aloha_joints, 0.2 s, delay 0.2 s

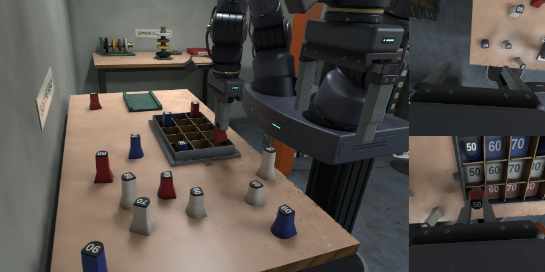R joints -44 47 -2 108 -21 41 60, 341 56 84, 0 -1 -100, 0 -100 1, 23. L joints -1 2 -26 107 -20 65 -17, 341 401 228, 0 0 -100, 0 -100 0, 110. Torso joints 437. Base. Camera 643 700 364, -34 -85 -41, -93 35 5
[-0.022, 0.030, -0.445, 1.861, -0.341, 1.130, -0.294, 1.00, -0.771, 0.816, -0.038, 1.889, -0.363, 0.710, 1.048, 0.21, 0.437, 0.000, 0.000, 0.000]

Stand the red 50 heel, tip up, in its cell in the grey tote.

[-0.022, 0.029, -0.445, 1.860, -0.340, 1.131, -0.295, 1.00, -0.765, 0.816, -0.023, 1.892, -0.377, 0.712, 1.075, 0.00, 0.437, 0.000, 0.000, 0.000]
